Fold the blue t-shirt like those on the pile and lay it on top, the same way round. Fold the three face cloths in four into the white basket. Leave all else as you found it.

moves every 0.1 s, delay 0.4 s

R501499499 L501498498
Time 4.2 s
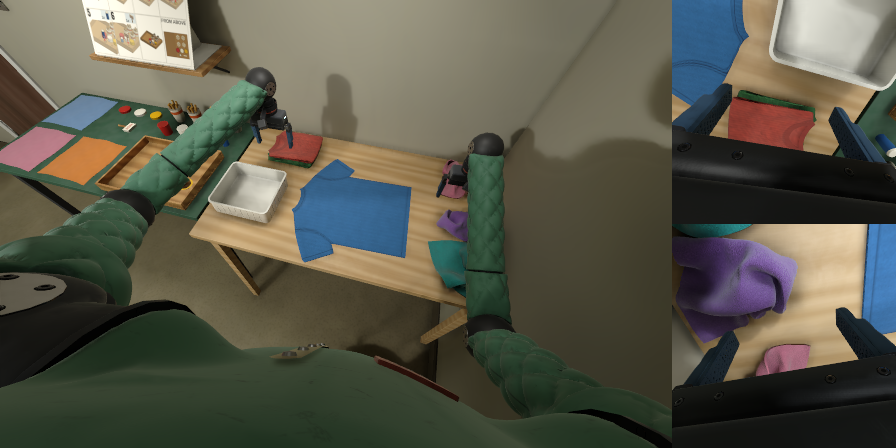C557 R605678392500600500403500523110e592668274 L445659440500600500403500524110e374625337

hold
L502498498 B500501500
L503498497 B501503500
L504498497 B502504500
L504499497 B502505500
R500499499 L506499495 B502506500
L507498494 B503507500
L508497493 B503508500
L509498493 B503509500
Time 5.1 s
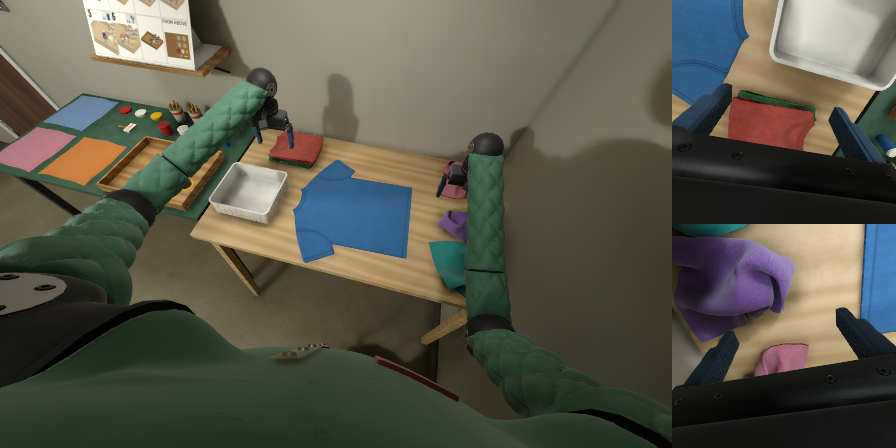C557 R604678392500600500403500523110e592668274 L446659439500600500403500523110e374625337

L510498492 B504510500
L511498492 B505511500
L511499492 B505511500
L512499491 B505512500
L512498490 B505513500
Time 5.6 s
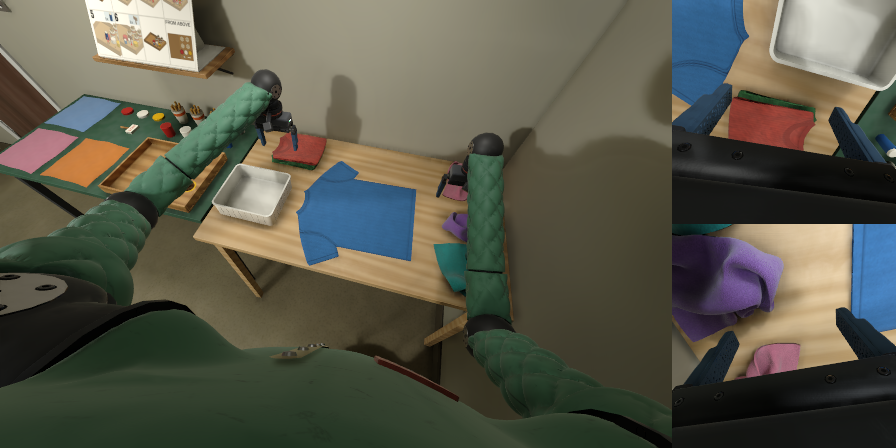C557 R604678392500600500403500523110e592668274 L451658436500600500403500523110e375627337

L513498490 B505514500
L513498490 B505514500
L514498490 B506515500
L515498489 B506515500
L514498490 B506515500
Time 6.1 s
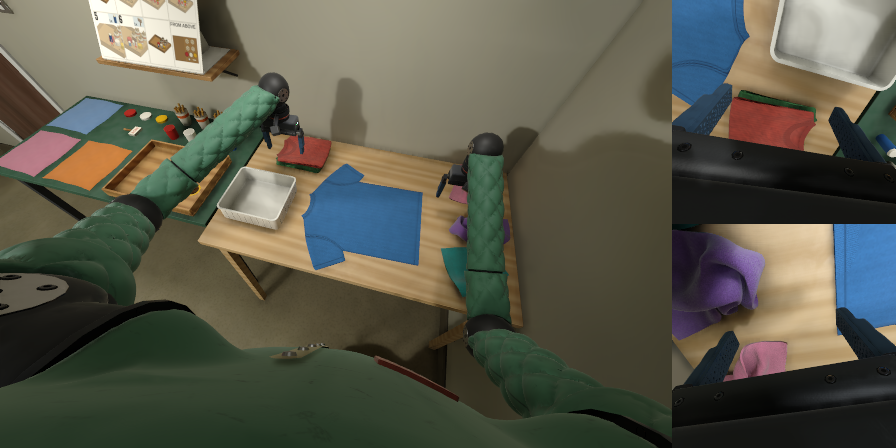C557 R604678392500600500403500523110e592668274 L457659432500600500403500524110e377629336

L514498490 B506516500
L515498489 B506516500
L514499489 B506515500
L515498489 B506516501
L515498489 B506515500
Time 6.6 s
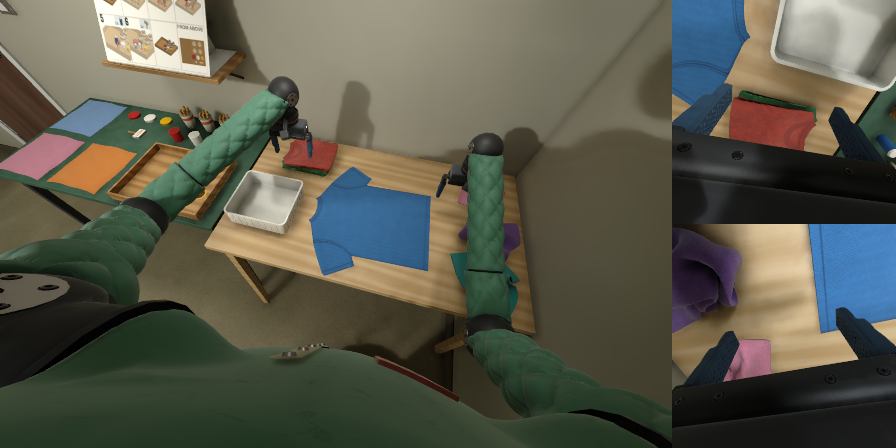C557 R604678392500600500403500523110e591668274 L464659427500600500403500523110e380631336

L514498490 B506515500
L514498490 B505514500
L513498490 B505514500
L512498490 B505513500
L511499491 B505513500
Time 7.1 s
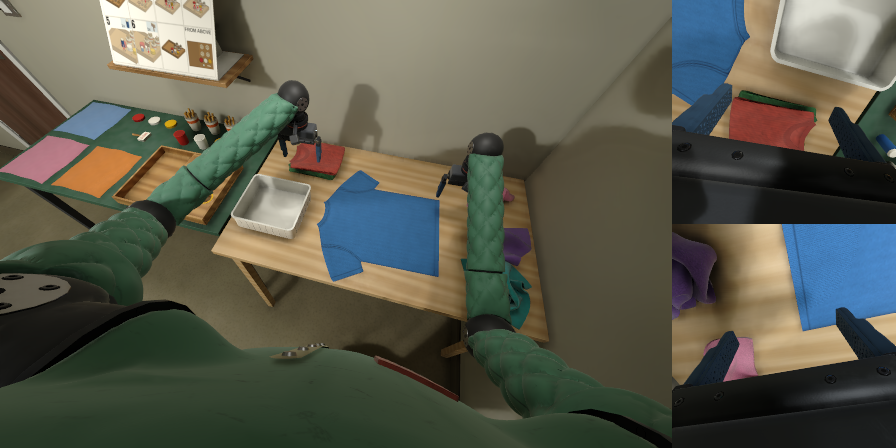C557 R604678392500600500403500523110e592668274 L472659421500600500403500523110e384634336

L512499491 B505512500
L511498492 B505511500
L510498493 B504510500
L509498493 B504510500
L508498493 B503509500
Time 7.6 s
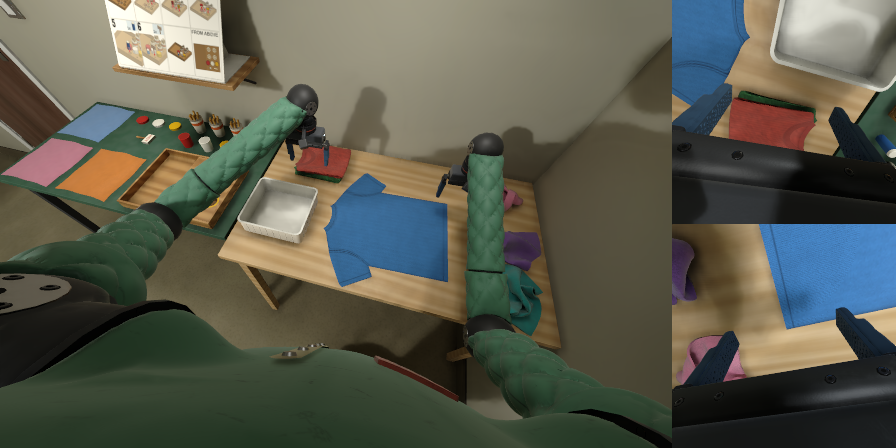C557 R604678392500600500403500523110e592668274 L478659417500600500403500524110e387636336

L507499494 B503508500
L506499495 B502506500
L505498496 B502505500
L505498496 B502504500
L503498497 B501503500
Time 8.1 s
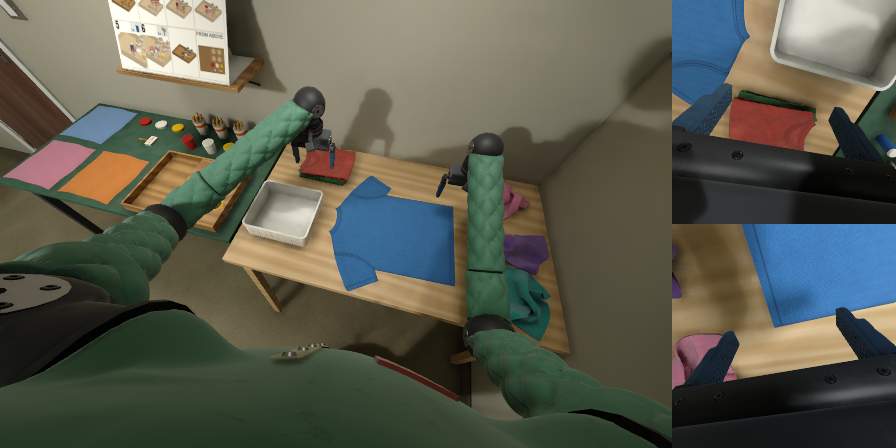C557 R604678392500600500403500523110e592668274 L483659414500600500403500524110e389637336

L502499498
L501498498
hold
hold
hold
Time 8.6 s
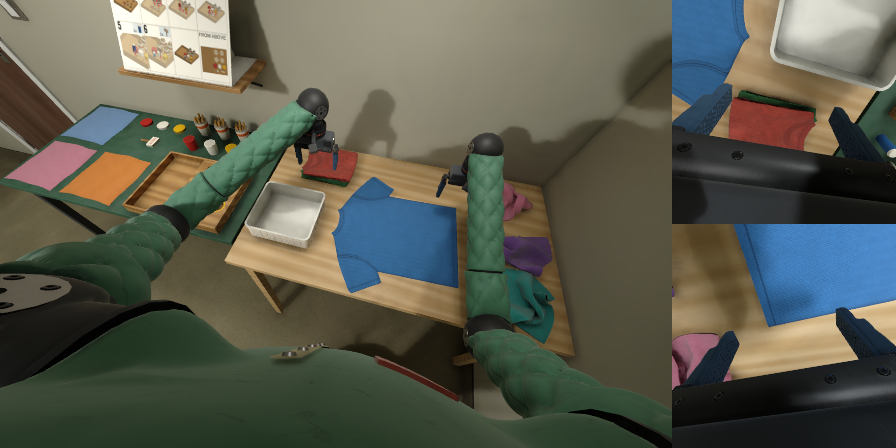C557 R604678392500600500403500523110e592668274 L484659413500600500403500523110e390638336

R501500499500499500500 L505499500500503500500e504495508
R501501499500497500494 L509499502500507500494e504489513
R502502500500496500500 L513498504500511500500e504482518
R502503500500495500493 L517498505500513500489e505479521
R502504500500495500500 L520500506500515500500e511485520
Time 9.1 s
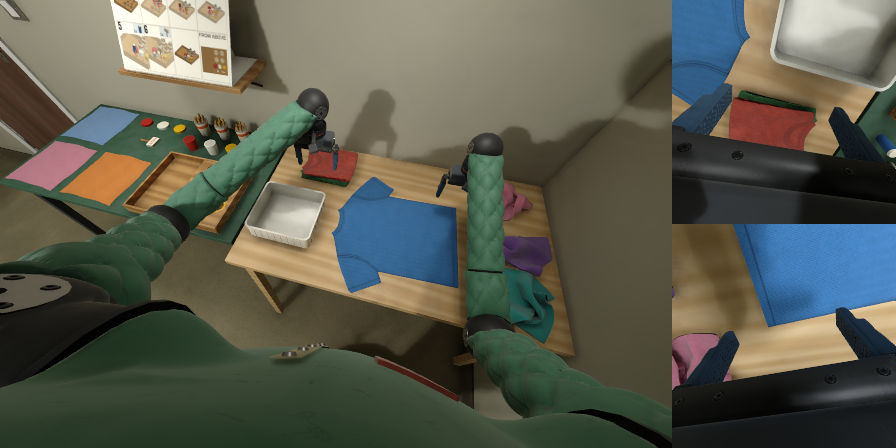C557 R604678392500600500403500523110e592668274 L485659413500600500403500525110e390637337

R502504500500494500495 L521501507500517500495
R503504500500494501500 L520502506500517500500
R503504500501494501495 L520502506501517499496
R503504500501494500500 L519503505501516500500
R502503500500494500495 L519502505500516500495
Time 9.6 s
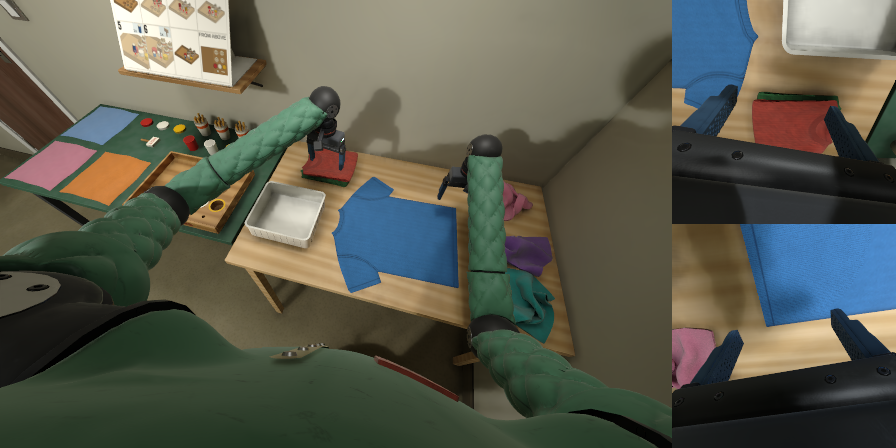C557 R605681393501600499401501513095e594667274 L494659416500600499413500549094e393629345

R502503500500494500500 L520504505500517500500
R502504500500494500496 L519505506500517500495
R502505500500494500500 L518506505500516500500
R502504501500493500495 L518506505500517499496
R502504501500493500500 L518506505501517499500
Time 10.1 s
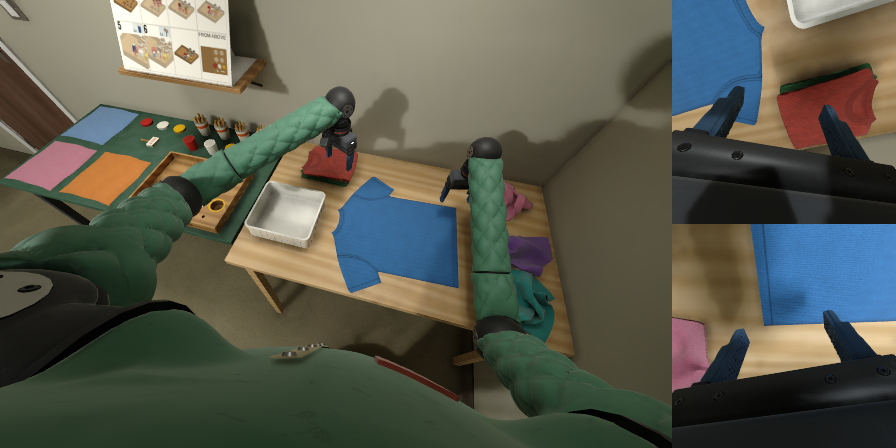C557 R606684393500600500400500502085e597667273 L505662420500600500434500575085e401626351

R502503500501494500495 L517507505501516500495
R501503500501494500500 L517508504500516500500
R502504500500494500495 L516507504500517500495
R502504501500494500500 L516508504500517500500
R502504501500494500496 L516509504500516500495
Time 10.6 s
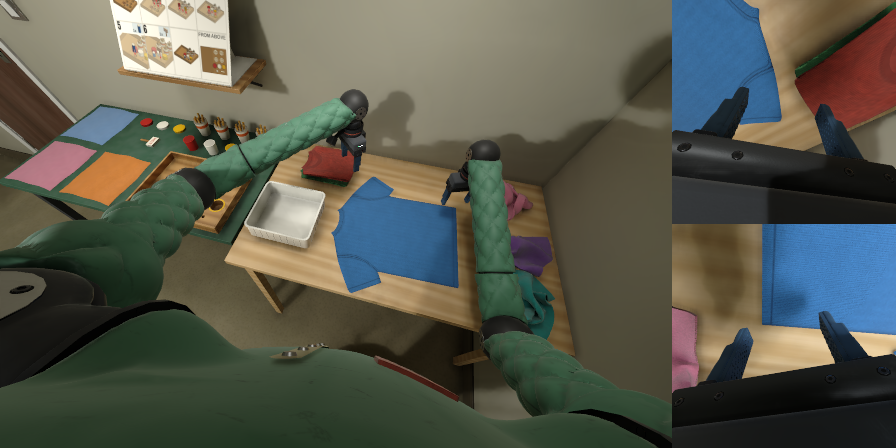C557 R607687394500600500401500489071e600666272 L515667423500600500461500592071e409624355

R502504500500494500500 L516509504501516500500
R501503500500494500495 L516509503501517500496
R501503500500494500500 L515509503500517500500
R501503501501494500495 L515510503500517499495
R502504501501494500500 L514510504500516499500
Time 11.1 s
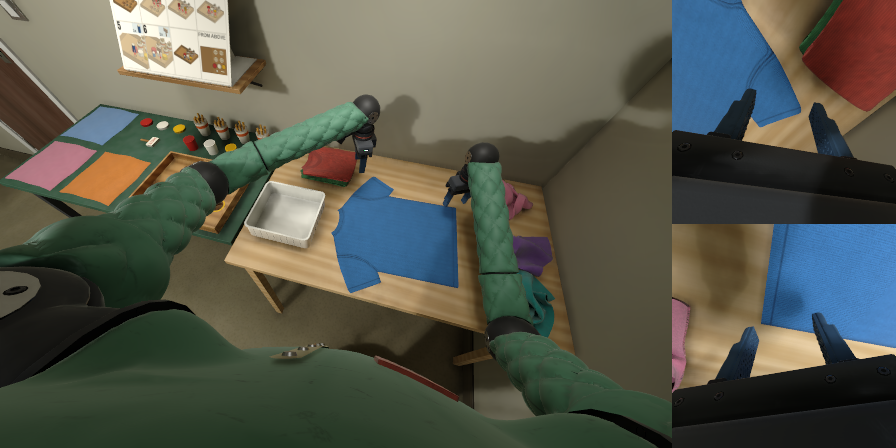C557 R608690395500600500403500478062e603665271 L524672426500600500492500600061e417622358

R502504500500494500496 L514510504501516500496
R502504500500494500500 L514510503501517500500
R501503501500494500495 L514512502500517500495
R501503501500494500500 L513514503500517500500
R501503501500494500495 L513516503500517500495
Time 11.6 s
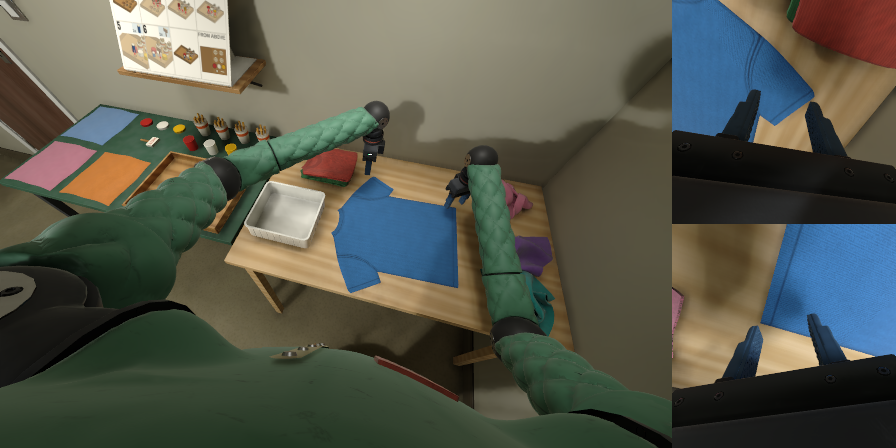C557 R609693395500600500406500466048e606664271 L532679429500600500524500597048e425621361

R501504500500494500500 L513519502500517500500
R501504500500494500496 L512520502500516499497e524498502
R501503500500494500500 L510519501501515499500
R500502500500495500500 L508516502501513500500
R500501500500496500500 L507513500500510500500
